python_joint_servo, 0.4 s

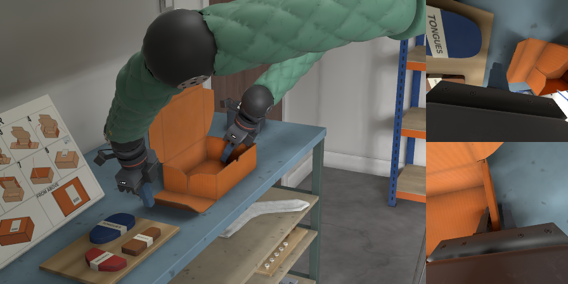R joints 79 16 -115 94 41 -60 85, 777 91 23, 49 6 -87, 25 -97 7, 23. L joints 82 70 -115 98 101 -48 32, 683 489 53, 4 -32 -95, 21 -92 32, 0. Torso joints 856. Base. Camera -386 1430 724, 63 -69 -35, -75 -67 -2
right.servo_j([1.371, 0.281, -2.014, 1.643, 0.714, -1.050, 1.491])
right.gripper.move(0.023)
left.servo_j([1.439, 1.219, -2.009, 1.713, 1.767, -0.836, 0.561])
left.gripper.move(0.000)
torso.move(0.856)
base.move(0.000, 0.000, 0.000)

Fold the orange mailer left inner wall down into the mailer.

right.servo_j([1.362, 0.279, -2.018, 1.638, 0.696, -1.048, 1.503])
left.servo_j([1.407, 1.198, -2.015, 1.684, 1.798, -0.792, 0.545])
torso.move(0.859)
